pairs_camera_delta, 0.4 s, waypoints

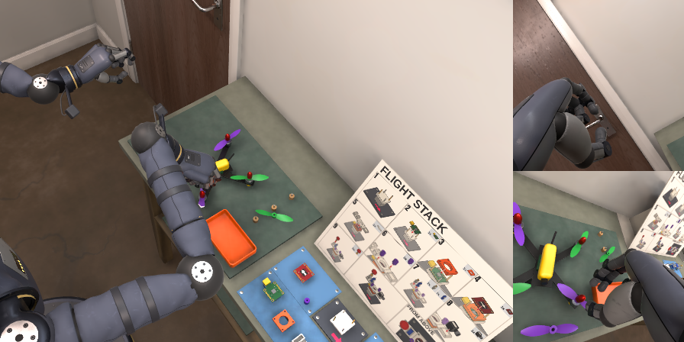R -140 24 1317, -7 54 84, 100 -1 9, 20, tips 15 29 124, 24 65 125, 6 65 125, -10 40 66, -21 39 60. L -324 -265 1379, 64 -4 76, -54 69 48, 11, tips 17 -28 107, 18 -65 107, 6 -44 74, -10 -40 66, -21 -39 60. Camera 1246, 6 -54 -84

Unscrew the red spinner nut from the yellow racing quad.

R: position x=+1 y=+2 z=+2 rotation rx=-2.7 ry=+25.6 rz=+39.1 grip=+1 thumb thumb_x=+0 thumb_y=-1 thumb_z=+0 index index_x=+0 index_y=+0 index_z=+0 middle middle_x=+0 middle_y=+0 middle_z=+0 ring ring_x=+0 ring_y=+0 ring_z=+0 little little_x=+1 little_y=+0 little_z=+0 | L: position x=-1 y=+0 z=+0 grip=+1 thumb thumb_x=+0 thumb_y=+0 thumb_z=+0 index index_x=+0 index_y=+0 index_z=+0 middle middle_x=+0 middle_y=+0 middle_z=+0 ring ring_x=+0 ring_y=+0 ring_z=-1 little little_x=+1 little_y=+0 little_z=-1
